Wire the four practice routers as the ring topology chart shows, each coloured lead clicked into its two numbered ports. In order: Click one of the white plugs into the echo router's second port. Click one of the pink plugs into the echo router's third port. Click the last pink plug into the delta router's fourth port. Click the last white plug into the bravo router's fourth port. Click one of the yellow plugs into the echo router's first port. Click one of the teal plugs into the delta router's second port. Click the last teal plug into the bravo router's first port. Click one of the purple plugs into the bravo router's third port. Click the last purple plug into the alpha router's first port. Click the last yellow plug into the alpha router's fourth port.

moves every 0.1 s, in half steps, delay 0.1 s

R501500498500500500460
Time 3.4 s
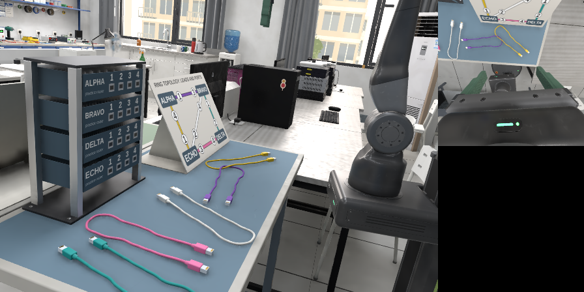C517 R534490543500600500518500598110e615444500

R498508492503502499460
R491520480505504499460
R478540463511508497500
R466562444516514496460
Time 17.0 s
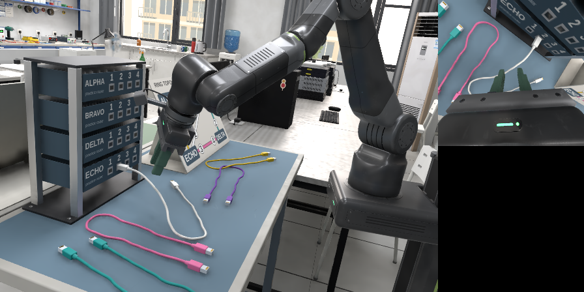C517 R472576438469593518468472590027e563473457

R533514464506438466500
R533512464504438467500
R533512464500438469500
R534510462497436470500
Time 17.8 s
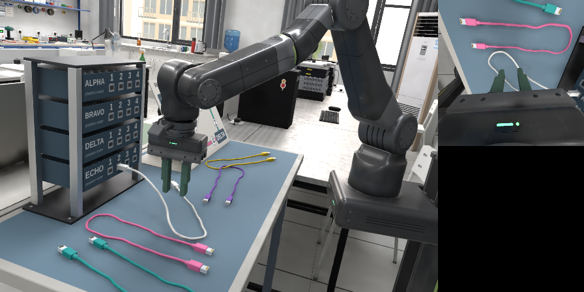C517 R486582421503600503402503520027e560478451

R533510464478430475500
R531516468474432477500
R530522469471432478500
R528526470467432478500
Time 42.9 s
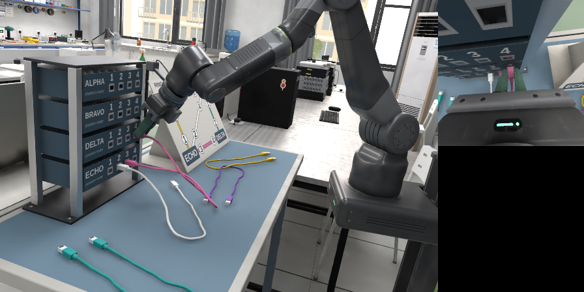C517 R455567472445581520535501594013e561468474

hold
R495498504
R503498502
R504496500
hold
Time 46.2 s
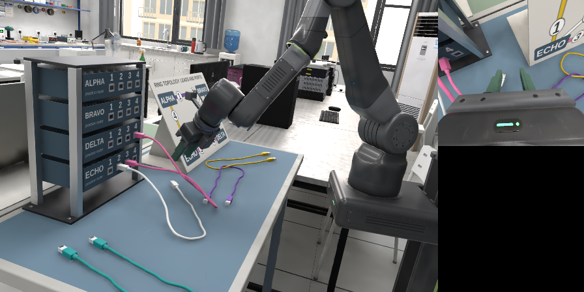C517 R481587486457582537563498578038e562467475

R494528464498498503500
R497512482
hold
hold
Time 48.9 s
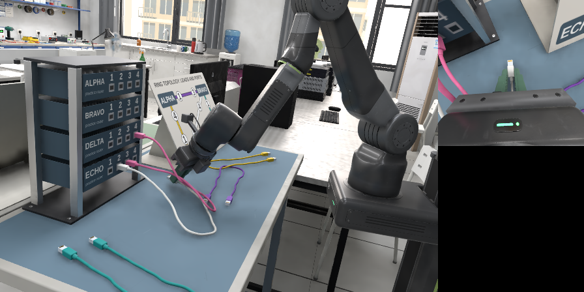C517 R480596478455582535562501579013e556473470

R536410506502490501500
R544406505502488501500
R544404501500486500500
R535402489501486498500
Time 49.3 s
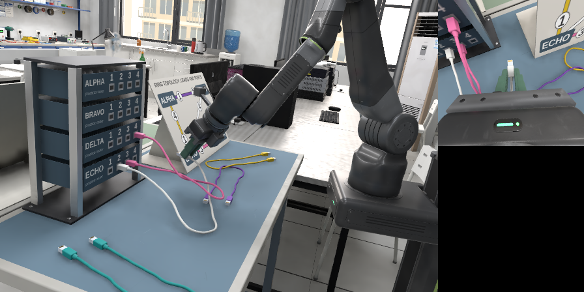C517 R487577479452582532556501583013e572460475

R526400481501488498500
R518398474500488500500
R510400471500488500500
R489416472500488500500
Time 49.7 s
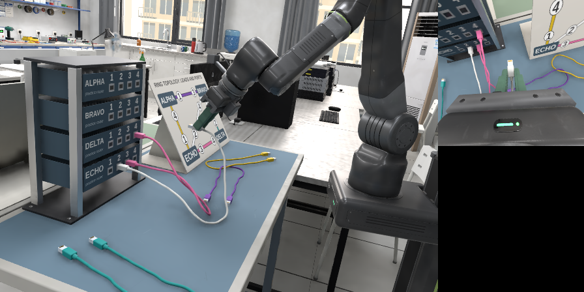C517 R493556475449582527548500588013e590451479

R464440474500490500500
R434472478500490500500
R412496484499490502500
R405514491499490502500
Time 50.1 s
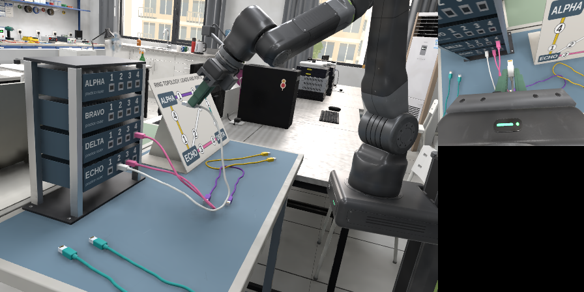C517 R486543469447582523540500592013e592450480

R409520499499492502500
R426524506
R448526513
R472520511
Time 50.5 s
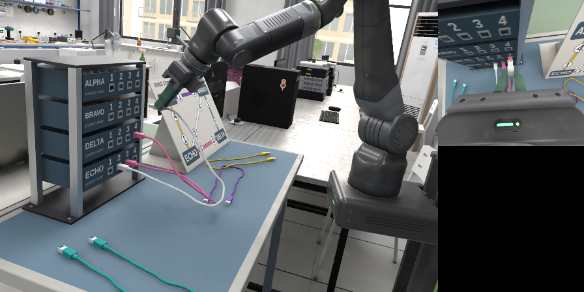C517 R466547468446582520535501594013e577457476

R489510507
R498502503
hold
hold
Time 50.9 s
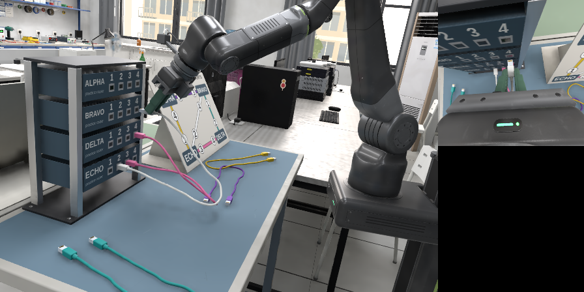C517 R462550469445581520535501594013e573459475

hold
R499500502
R496500502499498497500
R493498503
R492496505
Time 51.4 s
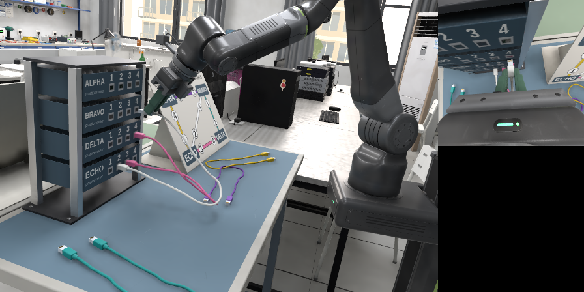C517 R461551469446582519535501594013e572460475

R491498506
R491498506
R491498506
R490496505
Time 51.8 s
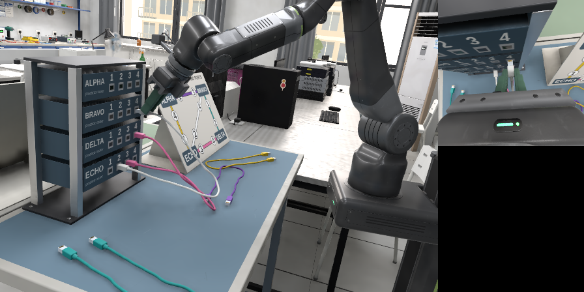C517 R459551470447582519534501594013e570461475

R486496508
R480498509
R478498510
R498502503500500500500
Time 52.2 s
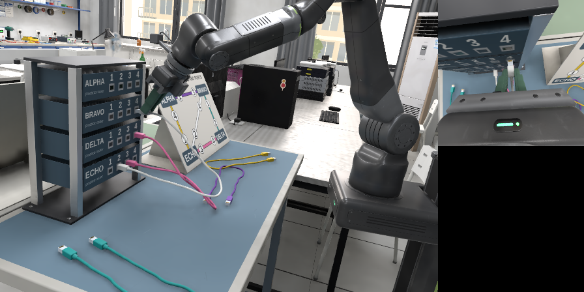C517 R459550470448584519534500594013e569462475

R498500503501500503500
hold
hold
hold
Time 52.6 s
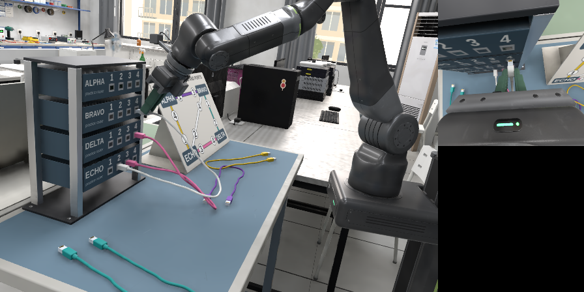C517 R459551470448584519534500594013e570461475

hold
hold
R500496504501502505500
R503496502
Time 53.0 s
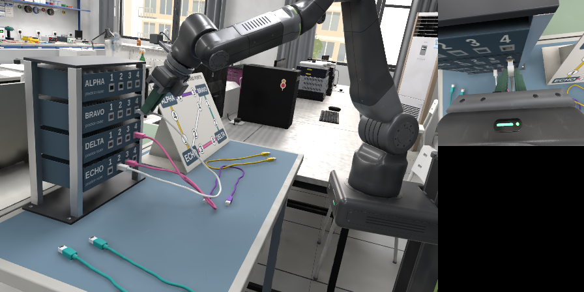C517 R459551470449584519534500594013e570461475

R506496501
R509498501
R509498501
hold
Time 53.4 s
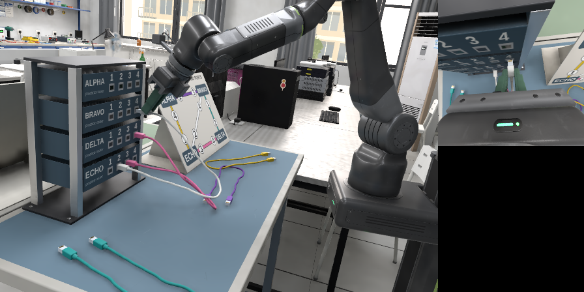C517 R460551470447582520535501594013e571461475

hold
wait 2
R504496500
hold
R504498500
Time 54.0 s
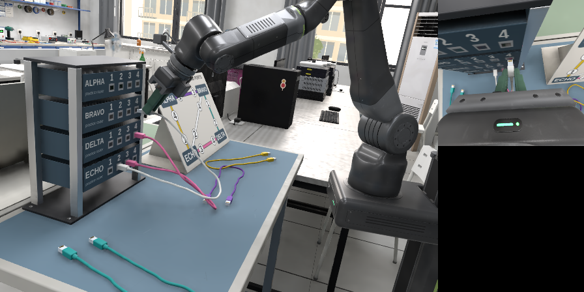C517 R460550470447582520535501594013e571460475

hold
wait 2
R502496501499498502500
hold
R499498502
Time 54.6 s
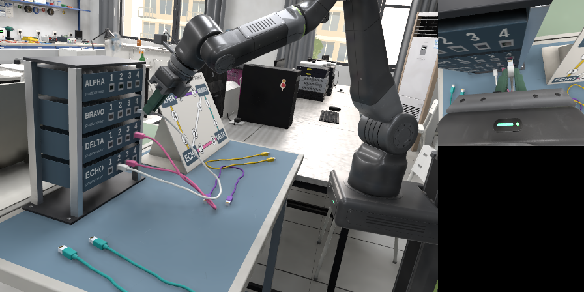C517 R460550470446582519535501594013e572460475

R498498503
R495498504
R494498506
R491498506
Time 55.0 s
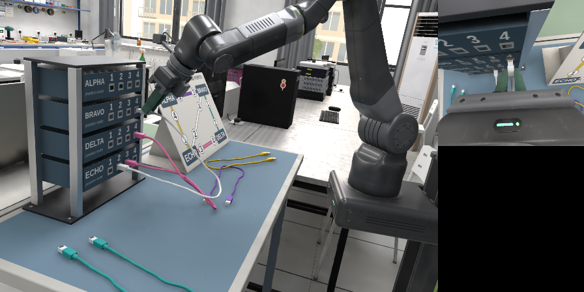C517 R459550470446582519534501594013e571460475

R491496506
R489500507
R490498505
R490498505
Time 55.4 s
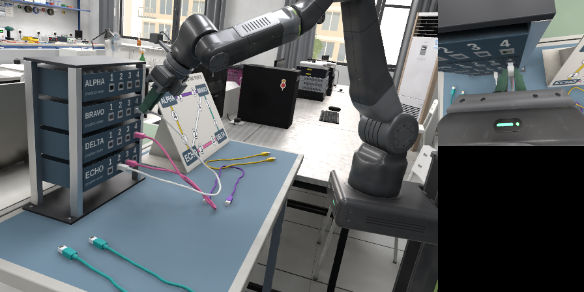C517 R458550471446582519534501594013e570461476

R486500508
R483500508
R483500508
R486500508
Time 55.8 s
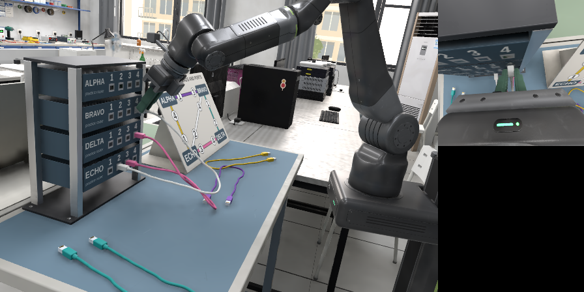C517 R456550471447583519534501594013e568462476

hold
hold
R496498502
R504498500
